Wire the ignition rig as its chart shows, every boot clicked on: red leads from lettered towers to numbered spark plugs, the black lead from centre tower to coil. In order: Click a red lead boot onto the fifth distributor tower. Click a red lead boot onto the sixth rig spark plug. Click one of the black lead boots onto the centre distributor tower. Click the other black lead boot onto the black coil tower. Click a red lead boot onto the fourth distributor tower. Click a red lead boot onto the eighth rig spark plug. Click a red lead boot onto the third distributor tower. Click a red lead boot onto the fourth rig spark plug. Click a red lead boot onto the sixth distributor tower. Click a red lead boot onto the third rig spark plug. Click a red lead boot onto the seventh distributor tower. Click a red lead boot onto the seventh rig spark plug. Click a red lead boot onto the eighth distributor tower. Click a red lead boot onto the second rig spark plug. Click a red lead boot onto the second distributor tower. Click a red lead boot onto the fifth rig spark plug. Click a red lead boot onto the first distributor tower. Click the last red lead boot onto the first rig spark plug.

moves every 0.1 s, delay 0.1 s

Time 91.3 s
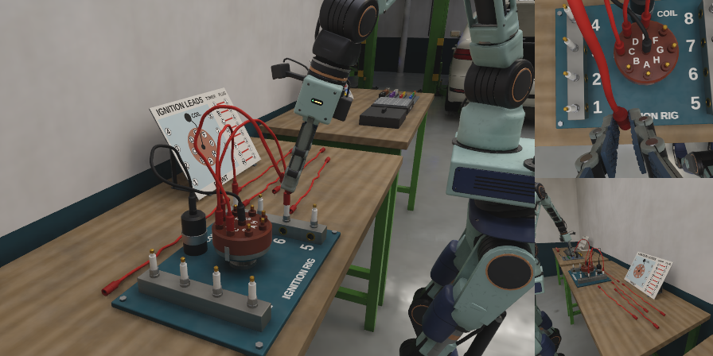C521 R509569424469594510526498597015e592459464

R441508474510515528500
R438511484509512523500
R436515494508509518500
R434519506505507511500
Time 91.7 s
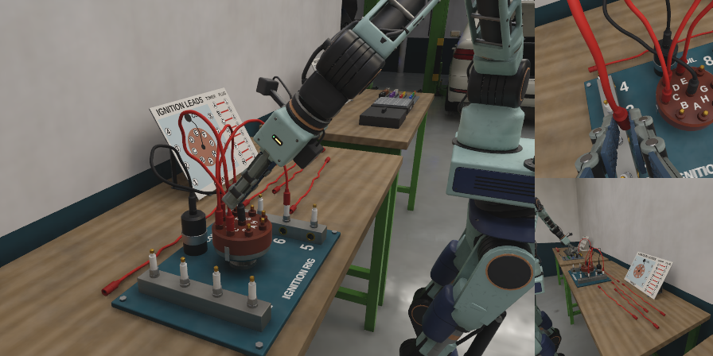C521 R485572412443575532548499588015e586478438

R437522513502505504500
R441527520499503500500
R451532521498502498500
R467532516498501498500
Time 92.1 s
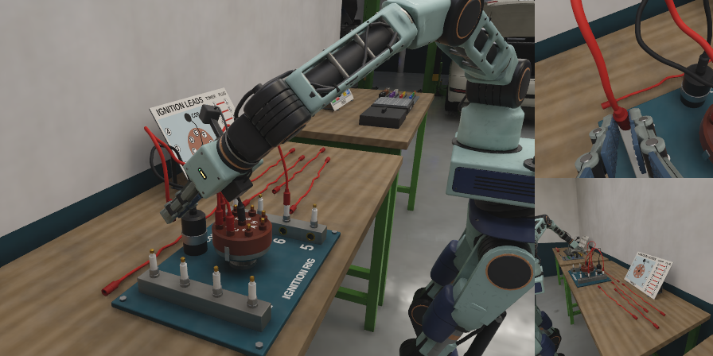C521 R459581415440569541556499583015e569503433

R482529509
R494521504
R498513503
R500506502
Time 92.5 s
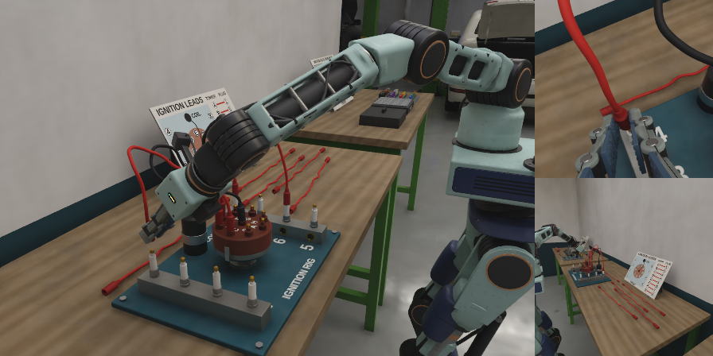C521 R450593420442570541557500582015e561517436

R500502501
hold
hold
hold
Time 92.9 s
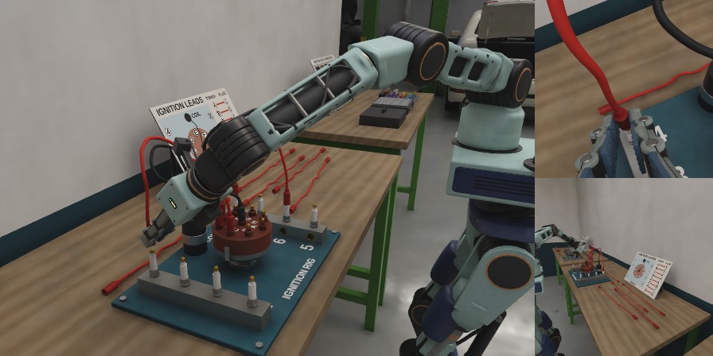C521 R450595420442570541557500582015e561517436

R500505500
R500511500
R499513501
R499512501
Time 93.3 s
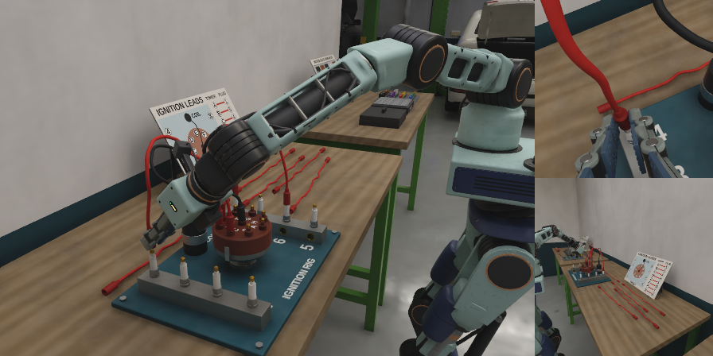C521 R450597420442571541557500582015e561518436

R500512500
R500514500
R500513500
R500514500
